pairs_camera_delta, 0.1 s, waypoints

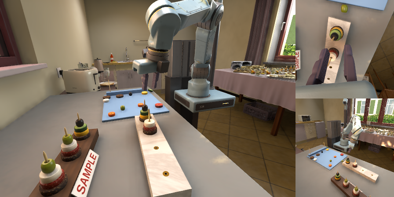R 18 -48 481, -12 85 51, 80 -22 55, 30. Camera 269, -4 -95 -32

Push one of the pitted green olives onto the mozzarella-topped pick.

position x=-18 y=+4 z=+48 rotation rx=-8.4 ry=+9.8 rz=-2.3
